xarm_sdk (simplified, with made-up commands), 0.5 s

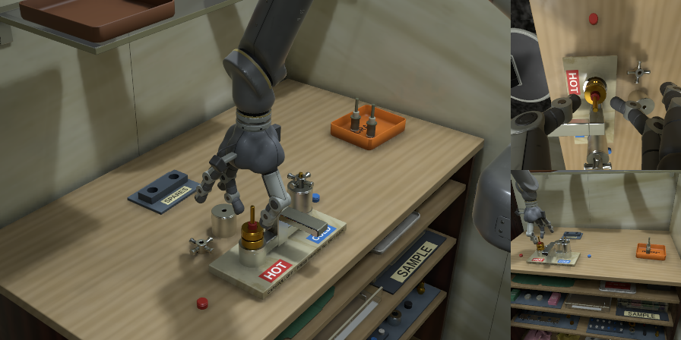R 584 59 132, 1 1 -100, 100 -9 1, 45, tips 0 -35 175, 30 103 173, 0 33 178, -30 104 172. Camera -88 923 860, 53 -68 -51, -79 -61 0
arm.set_servo_cartesian([584.1, 59.2, 131.6, 179.3, -0.4, 84.7])
arm.set_gripper_position(251)
arm.move_thumb(0.0, -35.3, 175.1)
arm.move_index(30.3, 103.1, 172.5)
arm.move_middle(0.0, 33.0, 177.9)
arm.move_ring(-30.3, 103.6, 171.8)

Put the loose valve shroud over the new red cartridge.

arm.set_servo_cartesian([645.8, 26.5, 157.4, 179.8, 0.0, 109.8])
arm.set_gripper_position(322)
arm.move_thumb(0.0, -41.3, 176.1)
arm.move_index(30.3, 123.9, 157.7)
arm.move_middle(0.0, 39.0, 177.9)
arm.move_ring(-30.3, 123.4, 157.6)
